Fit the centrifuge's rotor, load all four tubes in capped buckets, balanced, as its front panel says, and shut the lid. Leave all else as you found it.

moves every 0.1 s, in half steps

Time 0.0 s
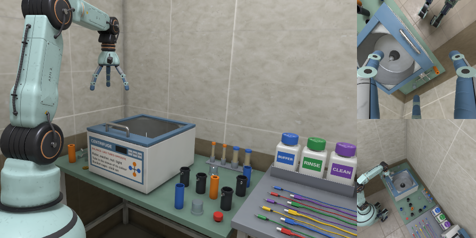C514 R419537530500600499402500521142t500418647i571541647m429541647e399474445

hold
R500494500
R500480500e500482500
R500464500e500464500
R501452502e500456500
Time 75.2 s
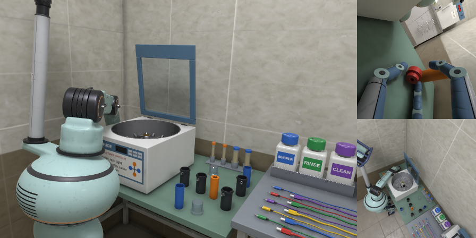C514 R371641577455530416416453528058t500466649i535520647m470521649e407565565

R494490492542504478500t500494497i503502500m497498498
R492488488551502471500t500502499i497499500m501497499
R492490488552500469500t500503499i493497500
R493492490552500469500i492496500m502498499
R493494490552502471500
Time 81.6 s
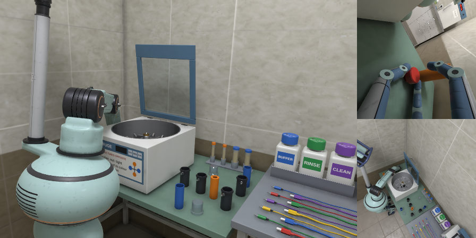C514 R372640577455530416416452527042t500477651i530517647m475518651e408563566

Rt500499500i501500500m499500500
R500500500499502498500t500497500i503502500m497501500
Rt500495499i505503500m495502499
R500496500t500481496i513508500m489504497
R500482500t500486496i510506500m493501497
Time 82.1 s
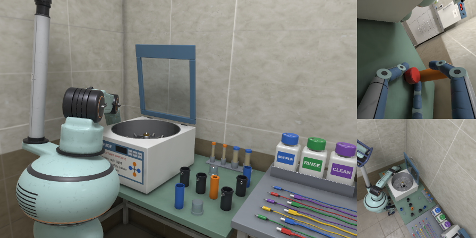C514 R372640577455530416416453528054t500470650i535520647m471520650e408563566

R501464502503498501500t500492497i505503500m497499497
R505450511514494498500t500501498i497499499m501498498
R507444519529492491500t500503500i494496500m502498499
R508446521542488486500t500503500i492495500
R506454517552482484500t500502500i493496500m501499500
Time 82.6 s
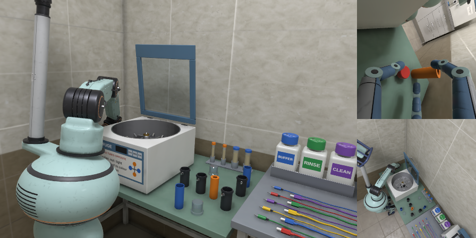C514 R373628581462549421413453513060t500463647i535520647m468519647e407538566

R503458510557480484500
R497460504558482483500
R491464491559482481500
R485472478558482481500
R482488471556482482500
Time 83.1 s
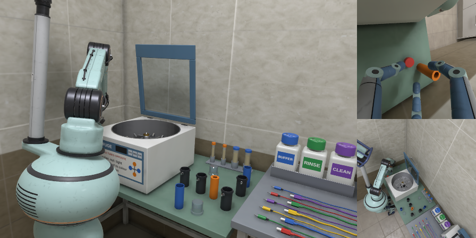C514 R372620581484588455408471476056t500464647i531518646m469518647e401500553

R483506468558482481500
R488528475558482481500
R493542481553482486500
R497546493534490493500
R501542502
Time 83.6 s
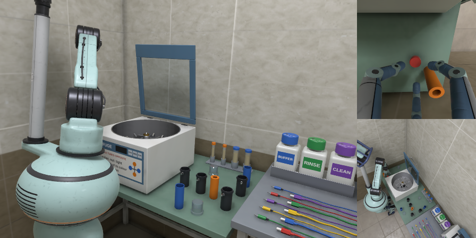C514 R370627576500600499411499455056t500464647i531518646m469518647e393487543

R503526505502500499500
R503510501
R500502500
hold
hold
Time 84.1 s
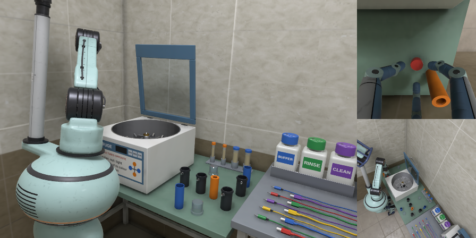C514 R370631577500600500411500455056t500464647i531518646m469518647e393490545

hold
R500514500t500505500i496498500m505497500
R500530500
R500542500t500505500i496498500m505497500
R499546498503498501500t500506500i496498500m505497500
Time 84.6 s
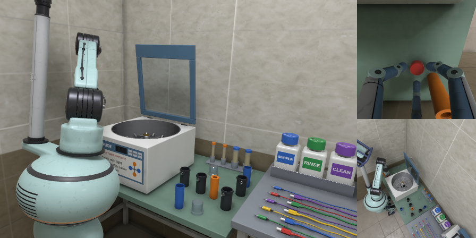C514 R370638577500600500411500455045t500470647i527516646m474515647e391494548

R499536498t500505500i496498500m505497500
R500520500500500500500t500505500i496498500m505497500
Rt500505500i496497500m505497500
R500502500t500505500i496497500m505497500
Rt500501500m501499500
Rt500502499i499499500m503498499
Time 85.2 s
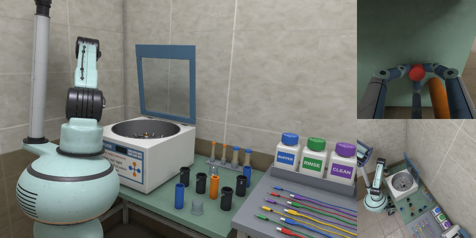C514 R370642577500600500411500454033t500476647i522513647m479512648e390498550

Rt500512495i487492494m515491492
Rt500523489i475486485m527484483
Rt500529484i467481477m534480475
Ri468482478m533480477
R501496502t500521489i475485485m527484483
